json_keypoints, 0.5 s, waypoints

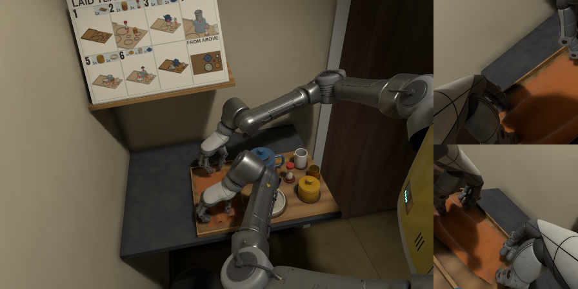R 654 -305 934, 0 0 -100, 79 61 0, 24, tips 15 30 134, 25 71 135, 7 71 135, -11 71 131. L 607 -133 906, 1 2 -100, -92 -40 -2, 47, tips 13 -18 134, 25 -81 135, 7 -81 135, -11 -82 131. Base. Camera 368 418 1744, 26 -70 -67, -96 -25 -11
{"right": {"points": [653.6, -304.6, 1053.6, 636.1, -318.6, 933.7, 671.0, -291.7, 933.6], "thumb": [15.3, 30.5, 133.9], "index": [24.6, 70.7, 135.3], "middle": [6.6, 70.9, 135.1], "ring": [-11.1, 71.0, 131.4]}, "left": {"points": [606.4, -135.6, 1026.3, 576.6, -146.1, 905.7, 638.3, -119.3, 906.9], "thumb": [13.2, -17.8, 134.0], "index": [25.0, -81.2, 135.4], "middle": [6.6, -81.3, 135.5], "ring": [-11.5, -81.9, 131.2]}, "base": [0.0, 0.0, 0.000]}

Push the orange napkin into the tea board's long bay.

{"right": {"points": [654.0, -304.6, 1053.4, 636.5, -318.5, 933.5, 671.3, -291.6, 933.3], "thumb": [15.5, 30.6, 133.9], "index": [24.7, 70.7, 135.4], "middle": [6.5, 71.5, 134.7], "ring": [-11.1, 71.3, 130.8]}, "left": {"points": [607.5, -134.3, 1024.0, 573.7, -147.0, 903.4, 642.9, -115.4, 904.7], "thumb": [12.5, -13.6, 133.3], "index": [25.0, -85.2, 135.4], "middle": [6.6, -85.4, 135.5], "ring": [-11.5, -86.4, 131.2]}}
